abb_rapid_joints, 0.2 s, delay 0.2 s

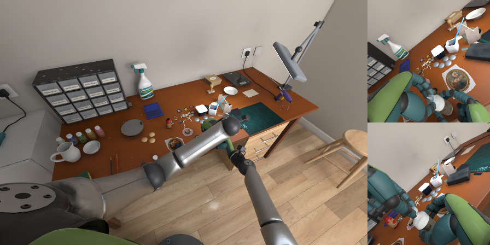R joints 26 2 -32 57 100 -26 -10, 612 98 60, 0 96 -27, 100 0 0, 31, tips 15 23 124, 24 69 126, 6 68 125, -10 43 56, -22 42 51. L joints 35 1 -36 82 -19 -102 77, 609 105 113, 6 2 -100, -64 -77 -6, 15, tips 15 -34 123, 23 -64 125, 5 -64 124, -10 -43 56, -22 -42 51. Camera 122 34 702, 62 29 -73, 42 -91 0
T_ROB_R: MoveAbsJ [25.7,2.0,-31.9,56.9,100.3,-25.8,-10.0], vmax, fine, tool0;
T_ROB_R: g_MoveTo 31.1;
T_ROB_R: Set_thumb [15.3,22.8,124.3];
T_ROB_R: Set_index [24.1,69.5,125.7];
T_ROB_R: Set_middle [6.1,68.4,125.5];
T_ROB_R: Set_ring [-10.4,42.6,55.9];
T_ROB_R: Set_little [-21.8,41.7,51.2];
T_ROB_L: MoveAbsJ [34.7,1.1,-36.1,81.6,-19.4,-101.5,77.2], vmax, fine, tool0;
T_ROB_L: g_MoveTo 14.9;
T_ROB_L: Set_thumb [14.9,-33.8,123.0];
T_ROB_L: Set_index [22.9,-63.7,124.6];
T_ROB_L: Set_middle [5.4,-63.8,124.3];
T_ROB_L: Set_ring [-9.9,-43.1,55.7];
T_ROB_L: Set_little [-21.8,-41.5,51.1];

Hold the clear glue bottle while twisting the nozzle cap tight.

T_ROB_R: MoveAbsJ [25.7,2.0,-31.9,56.7,100.4,-25.9,-10.1], vmax, fine, tool0;
T_ROB_R: g_MoveTo 15.7;
T_ROB_R: Set_thumb [17.3,47.9,116.8];
T_ROB_R: Set_index [22.1,56.9,122.6];
T_ROB_R: Set_middle [5.8,57.7,121.7];
T_ROB_R: Set_ring [-10.5,42.3,56.0];
T_ROB_R: Set_little [-21.1,40.8,51.9];
T_ROB_L: MoveAbsJ [34.2,1.1,-36.2,80.4,-19.6,-100.2,77.8], vmax, fine, tool0;
T_ROB_L: g_MoveTo 0.3;
T_ROB_L: Set_thumb [16.5,-57.9,113.1];
T_ROB_L: Set_index [21.0,-49.4,119.5];
T_ROB_L: Set_middle [5.4,-50.3,118.3];
T_ROB_L: Set_ring [-10.1,-43.4,55.5];
T_ROB_L: Set_little [-21.1,-40.7,51.8];
